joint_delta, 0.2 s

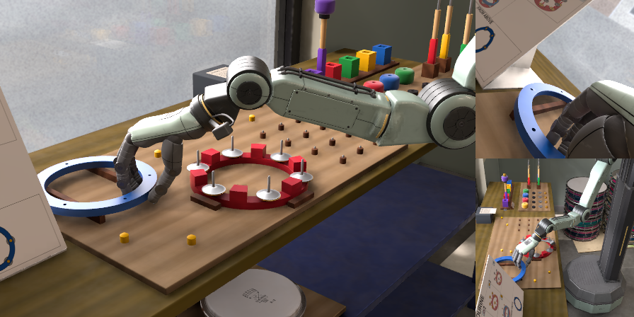R joints -40 25 81 -9 -55 15, 636 462 822, 19 16 -97, 86 45 24, 22, tips 20 37 149, 27 80 150, 5 74 150, -16 75 146. Torso joints 595. Camera -97 1175 1320, 55 -74 -40, -80 -60 1

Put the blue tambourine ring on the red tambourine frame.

R500505526502471495485t501518495i500490498m500495498r500497499
